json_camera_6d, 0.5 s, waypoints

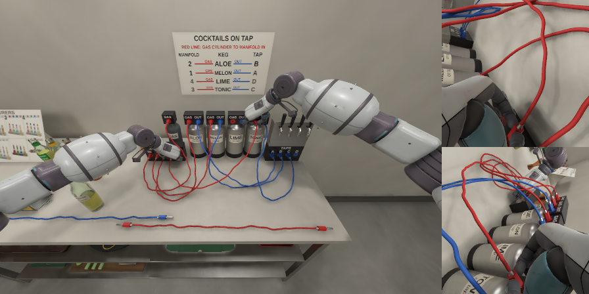R 169 -121 742, 17 28 94, -98 16 13, 2, tips 29 40 134, 27 71 136, 9 55 78. L -276 57 838, -22 28 93, -97 -19 -17, 2, tips 29 -41 135, 29 -71 137, 9 -55 79. Base. Head 0 38. Camera 607, 0 -79 -61
{"right": {"position": [0.169, -0.121, 0.742], "rotation": [0.118, 0.945, -0.307, -0.978, 0.164, 0.129], "gripper": 0.002, "thumb": [0.029, 0.040, 0.134], "index": [0.027, 0.071, 0.136], "middle": [0.009, 0.055, 0.078]}, "left": {"position": [-0.276, 0.057, 0.838], "rotation": [-0.131, 0.940, -0.315, -0.967, -0.191, -0.169], "gripper": 0.002, "thumb": [0.029, -0.041, 0.135], "index": [0.029, -0.071, 0.137], "middle": [0.009, -0.055, 0.079]}, "base": [0.000, 0.000, 0.000], "head": [-0.001, 0.662]}

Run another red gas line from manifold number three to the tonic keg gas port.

{"right": {"position": [0.171, -0.133, 0.756], "rotation": [0.127, 0.958, -0.257, -0.978, 0.165, 0.129], "gripper": 0.000, "thumb": [0.027, 0.061, 0.122], "index": [0.031, 0.053, 0.124], "middle": [0.009, 0.055, 0.078]}, "left": {"position": [-0.276, 0.045, 0.854], "rotation": [-0.141, 0.955, -0.261, -0.968, -0.188, -0.165], "gripper": 0.000, "thumb": [0.027, -0.062, 0.123], "index": [0.031, -0.051, 0.124], "middle": [0.009, -0.056, 0.080]}, "base": [0.000, 0.000, 0.000], "head": [0.000, 0.662]}
